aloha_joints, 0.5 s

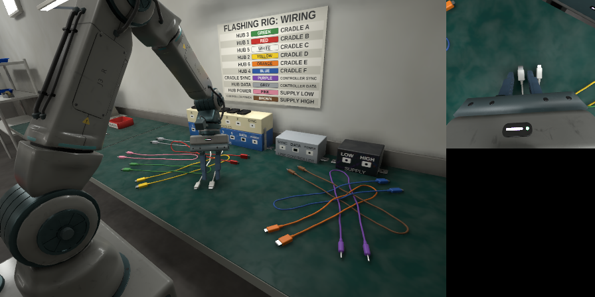R joints -3 28 8 112 -15 64 166, 443 24 33, -35 -23 -91, -55 83 0, 29. Torso joints 460. Base. Camera 22 -413 382, 68 61 -40, 64 -77 -9
[-0.048, 0.494, 0.141, 1.947, -0.255, 1.125, 2.901, 0.26, 0.460, 0.000, 0.000, 0.000]

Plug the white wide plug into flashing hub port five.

[-0.054, 0.517, 0.137, 1.948, -0.258, 1.101, 2.909, 0.26, 0.460, 0.000, 0.000, 0.000]
